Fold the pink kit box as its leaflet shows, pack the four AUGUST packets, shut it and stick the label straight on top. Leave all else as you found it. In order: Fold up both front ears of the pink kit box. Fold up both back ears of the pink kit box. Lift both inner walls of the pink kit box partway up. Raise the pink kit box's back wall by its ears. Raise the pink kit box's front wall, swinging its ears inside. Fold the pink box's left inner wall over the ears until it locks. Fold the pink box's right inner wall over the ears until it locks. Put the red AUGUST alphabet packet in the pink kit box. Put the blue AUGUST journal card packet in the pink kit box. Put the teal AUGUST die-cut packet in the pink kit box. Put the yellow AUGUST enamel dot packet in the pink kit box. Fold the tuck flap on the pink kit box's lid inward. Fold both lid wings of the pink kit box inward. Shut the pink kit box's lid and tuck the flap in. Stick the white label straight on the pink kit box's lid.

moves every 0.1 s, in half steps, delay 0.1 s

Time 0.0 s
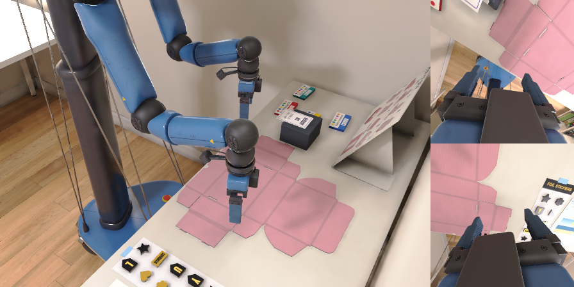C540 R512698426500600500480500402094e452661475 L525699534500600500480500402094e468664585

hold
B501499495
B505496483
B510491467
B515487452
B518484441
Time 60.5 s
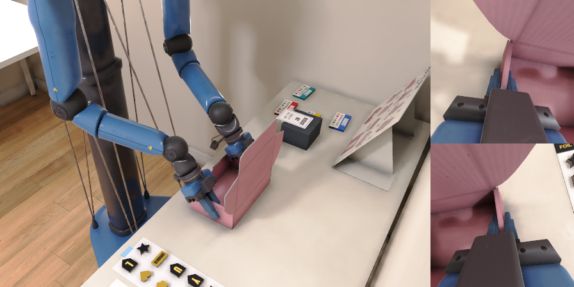C540 R500728443551578465443501418013e397657485 L532731489550580466443500418014e467657576

R499536496491500508500 L502514494505502491500
R499538496491502508507 L502522494507502492500
R501536498 L502530494
R501538498497502503507 L502536494504498495507
R501538496 L502536494502498494507
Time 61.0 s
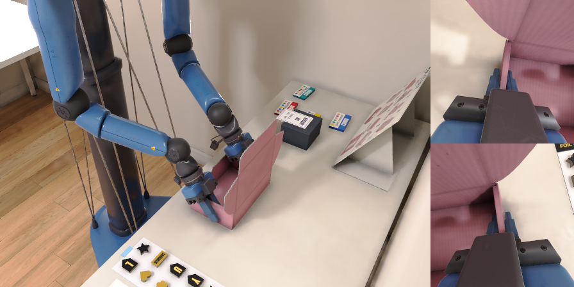C540 R499731443548579462443495418015e400657484 L532731489551580467441504419015e468657574

R502536494494504500510 L504536495502498492510
R504534495492504498506 L504534495500496492507
R502532492494506494500 L504532493498496493500
R502526492496506492500 L506528495495496494500
R501518490495506494500 L508520496494494494500
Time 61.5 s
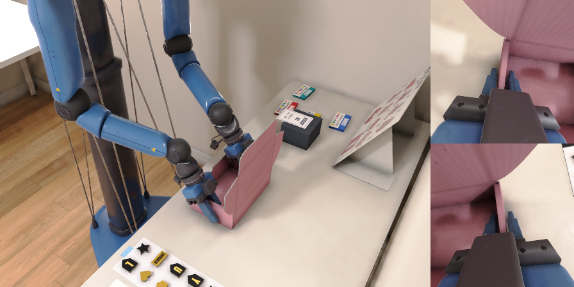C540 R499732444548581466445498417021e400657484 L531731489548581467440503420023e468658574

R501514490496508492500 L509512499494492494500
R501508490496508492500 L509508499494494494500
R501508490496506492500
hold
hold
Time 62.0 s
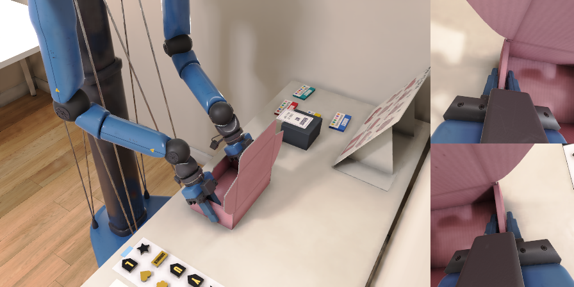C540 R499731444549580466443500418022e399657485 L531731489548580464441499419022e467658575

hold
hold
R504502495499500497508 L507502498499498497508
R506492494500500500500 L509492499501496498500
R506478494504502508500 L509476499505496506500
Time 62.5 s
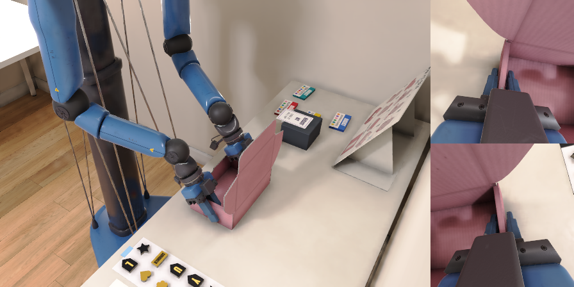C540 R500731444550580466443500418022e398657485 L531731489549580465442500419022e467658576

R501462496512502516500 L501462503512498516500
R492446504516500524500 L494446506516500524500
R489436509518498529500 L487438508518500529500
R489436509520498529500 L485436508520502529500
R489442507519500527500 L490442505519502527500
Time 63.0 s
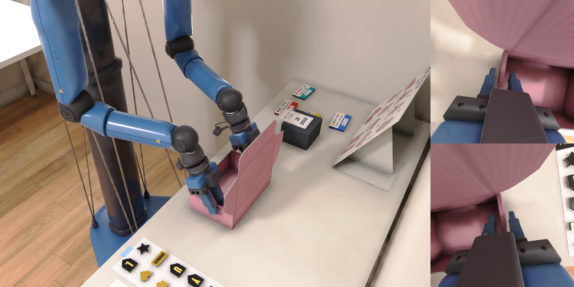C540 R499719444536590475443500418030e403658484 L531719490535590475443500418030e469658572

R494466505512500516500 L495466503512500516500
hold
hold
R497498501
R496498499 L499500504500502500540
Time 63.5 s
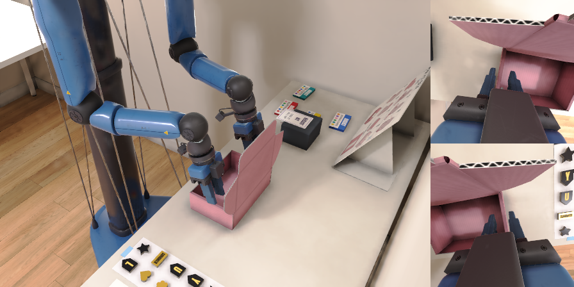C540 R498711445524596484443501418030e408658482 L530711490524596483443500418030e472658567

R488500484499500502500 L503500518502510501540
R478500464 L506502535504520501540
R464498441501502503500 L508500561508536502540
R449498421 L510500587510548501540
R442496411501500503500 L513500600512556502535
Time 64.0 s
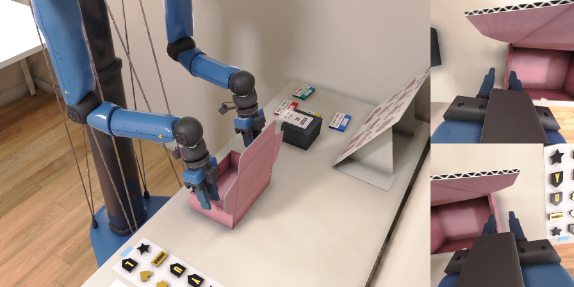C540 R493711437523596484443500418030e408658482 L531711498520596483430502428040e469658571

R439496408503500505500 L511500604514560502500
R437496405 L513498605514560502500
R438496403501500504500 L515500605514560502500
R440496404501500504500 L517500608514562502500
R439496406501500504500 L515500607514562502500
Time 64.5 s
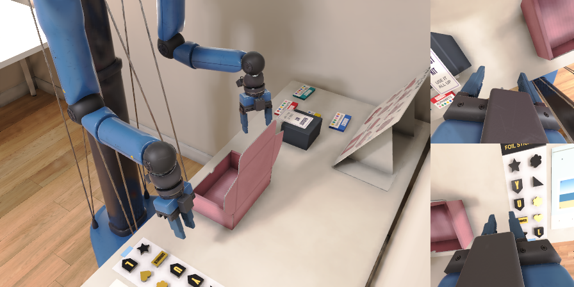C540 R476710412520597486443500418030e410658479 L535711527509599485403506476075e461657576

R441496408501502504500 L515500607514560502500
R443496413503502505500 L516498610514560502500
R456496432 L517498606515558500500
R471498453 L516500597515554500500
R486500479499500502500 L512500575512542502500
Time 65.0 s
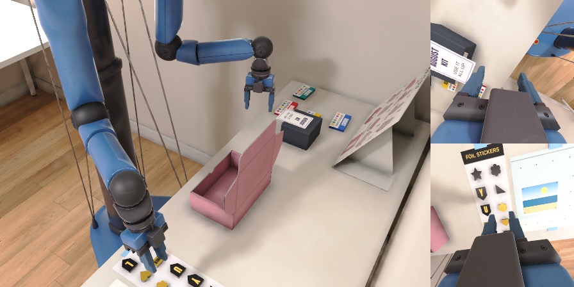C540 R461709389518598488442501418030e415656468 L539710556502600494406504533075e459657572

L507500552508528502500
R500500500 L504500526506514500500
hold
hold
L500500500500500500500
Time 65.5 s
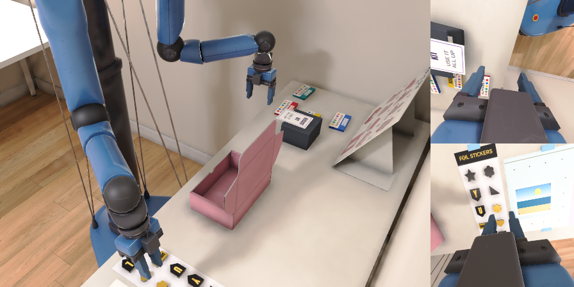C540 R459709386517598488442500418030e416656466 L541710568500600500416500554075e461657570

hold
hold
hold
hold
R497498501
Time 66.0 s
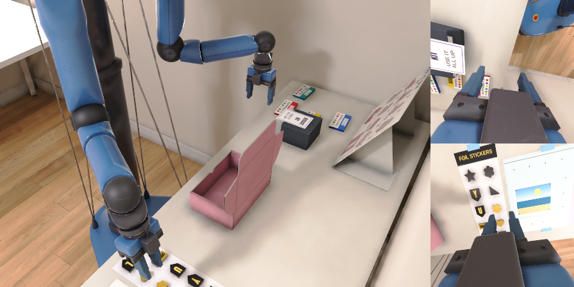C540 R459709386517598488442500418030e416656466 L541710568500600500416500554075e461657570

hold
L500498500
hold
hold
hold
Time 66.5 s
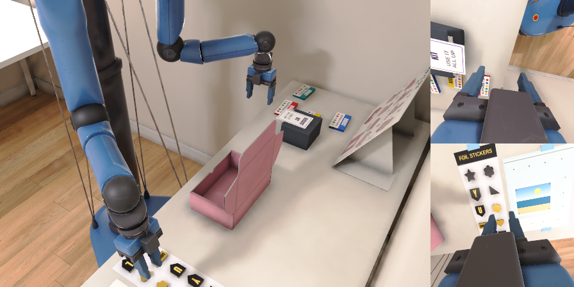C540 R459709386517598488442500418030e415656466 L541710568500600500416500554075e461657570

B501503500
B506514500
B512528501
B517541501
B520549502
B521552502
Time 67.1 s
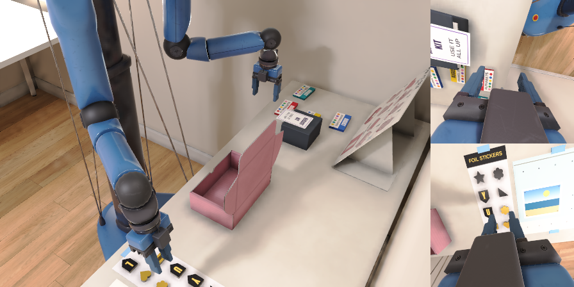C540 R467709391518598489442501418030e425656472 L549709573501600501416500554075e471657576

B520548501
B516539501
B511527501
B505512500
hold
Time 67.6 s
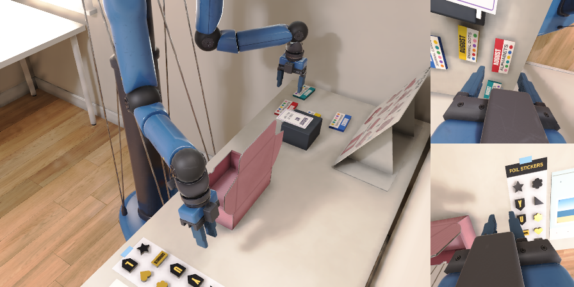C540 R492708407516598488443499418030e447656486 L573711589499600500415500553075e493657590

hold
hold
hold
hold
hold
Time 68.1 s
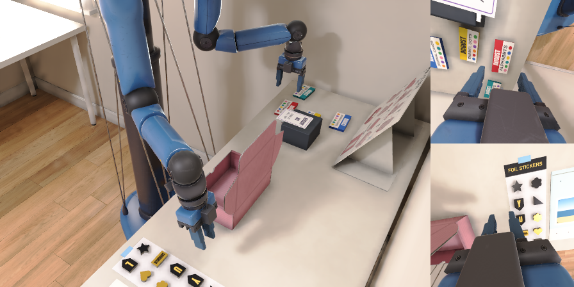C540 R490709406517598488443500418030e447656486 L572710588500600500416500553075e492657590

hold
hold
hold
hold
hold
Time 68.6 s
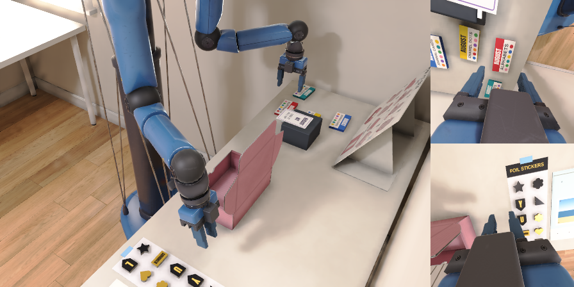C540 R491709407517598488443500418030e448656486 L573710588500600500415500553075e493657591

R502500501e500488500 L502502501e500488500
Re499478502 Le498478499
Re499478502 L500500500e498478499
R497500501 Le498486499
hold
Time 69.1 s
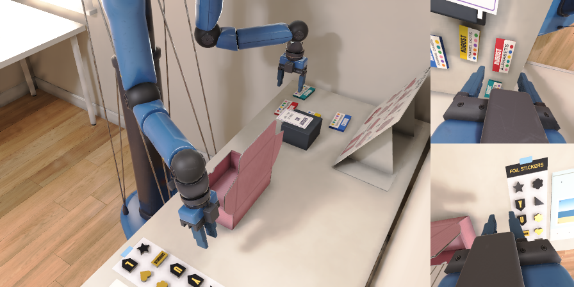C540 R492709407517598488443500418030e448653486 L573710588500600500415500553075e493654591

hold
hold
hold
L500512500
L498528499
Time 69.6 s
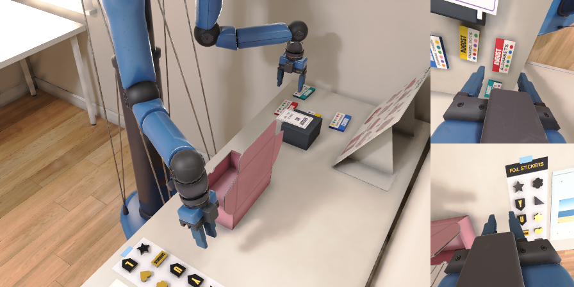C540 R491709407517598488443500418030e448652486 L573710588500600500415500553075e493653591

L497548497500498500500
L497562497500498500495
L497566497
L499562497
L498552499500498500500
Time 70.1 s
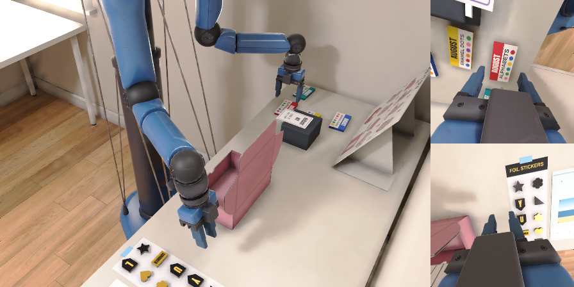C540 R491709407517598488443500418030e448652486 L572724588500600500415500553073e493653591

L498542499
L498528499
L500516500
L500506500
hold
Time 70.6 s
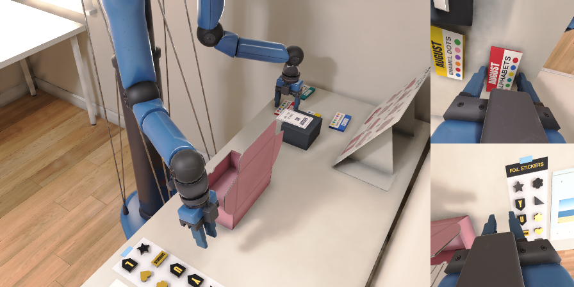C540 R491709407517598488443500418030e448652486 L572734588500600500415500552070e495653591

L500500500
L500500500500500500485
hold
hold
hold
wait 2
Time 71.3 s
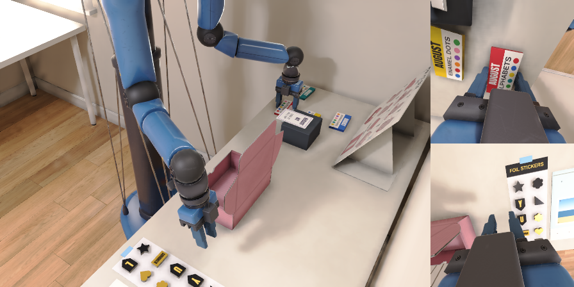C540 R491709407517598488443500418030e448652486 L572734588500600500415500552058e495653591

hold
hold
L500490500
L498478499
L492466493
L482458484
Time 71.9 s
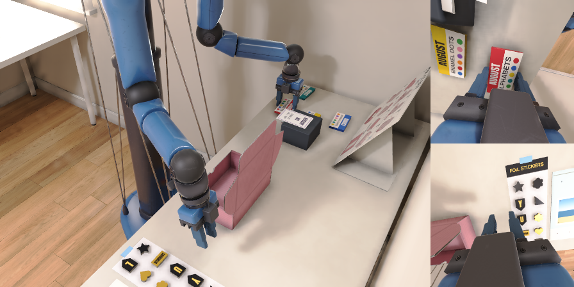C540 R491709407517598488443500418030e448652486 L572731587500600500415500552057e494653591

L464458468500502500500
L449462455
L448456450
L454442452498500499500
L464430453498502499500
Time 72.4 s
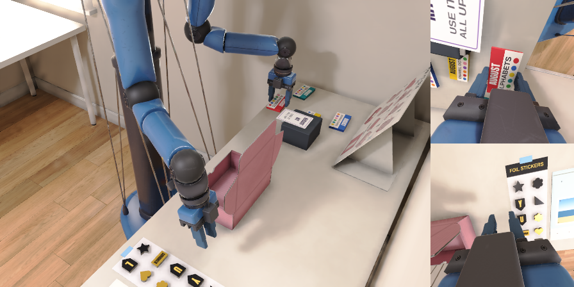C540 R491709407517598488443500418030e448652486 L561719577500600500415500553057e484652594

L472428449
L472448435
L471474418498502499500
L469492404
L467502398
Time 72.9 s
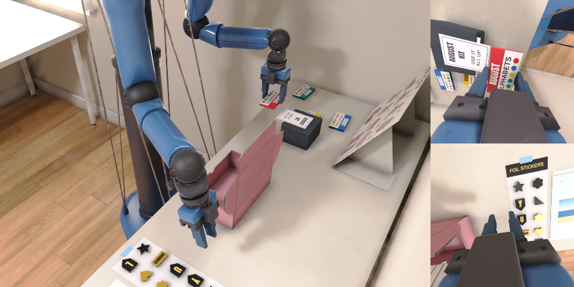C540 R491708407517598488443500418030e448652486 L552706559502600500416501554057e483651601

L466506395
L466506393497502501500
L468506394
L468506394498502499500
L466504393
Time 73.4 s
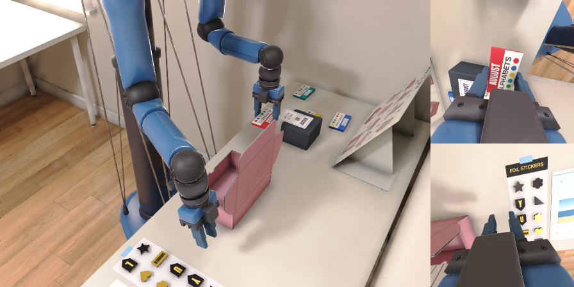C540 R491708407517598488443500418030e448652486 L542707531502600499416502555057e496653599

L464504393
L461504396
L456504398498502499500
L449504402
L443504407
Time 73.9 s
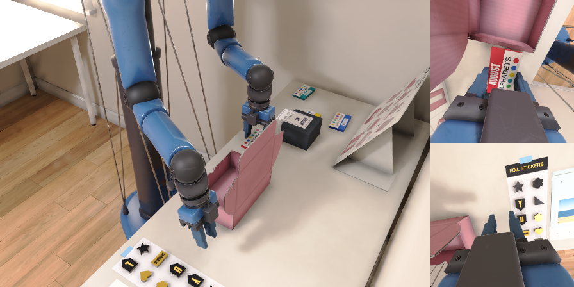C540 R491709407517598488443500418030e448652486 L531708503503600499417503556057e505653582

L441504408
L439502408497502501500
L442502411
L446502418498502499500
L459500437
